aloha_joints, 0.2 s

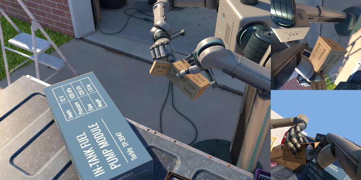R joints 80 33 95 116 -49 -2 -26, 396 206 290, -13 84 -53, 35 54 76, 0, tips 22 45 80, 18 50 119, 6 37 88, -9 31 78, -19 32 71. L joints 105 106 100 128 109 104 19, 354 254 289, 62 -41 -67, 72 64 27, 59, tips 15 -10 122, 21 -84 123, 4 -84 123, -13 -83 119, -27 -80 106. Torso joints 781. Camera 571 1088 948, -3 -76 -65, -99 9 -5
[1.841, 1.846, 1.738, 2.241, 1.894, 1.807, 0.326, 0.63, 0.015, -0.010, 0.122, 0.021, -0.084, 0.123, 0.004, -0.084, 0.123, -0.013, -0.083, 0.119, -0.027, -0.080, 0.106, 1.399, 0.584, 1.654, 2.032, -0.860, -0.030, -0.457, 0.00, 0.022, 0.045, 0.080, 0.018, 0.050, 0.119, 0.006, 0.037, 0.088, -0.009, 0.031, 0.078, -0.019, 0.032, 0.071, 0.781]

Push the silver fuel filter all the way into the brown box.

[1.842, 1.846, 1.739, 2.242, 1.896, 1.806, 0.326, 0.47, 0.014, -0.027, 0.119, 0.021, -0.073, 0.123, 0.004, -0.078, 0.122, -0.012, -0.081, 0.119, -0.027, -0.080, 0.106, 1.461, 0.539, 1.577, 2.035, -0.871, 0.062, -0.467, 0.00, 0.022, 0.046, 0.080, 0.018, 0.050, 0.119, 0.006, 0.036, 0.087, -0.008, 0.031, 0.078, -0.019, 0.032, 0.071, 0.781]
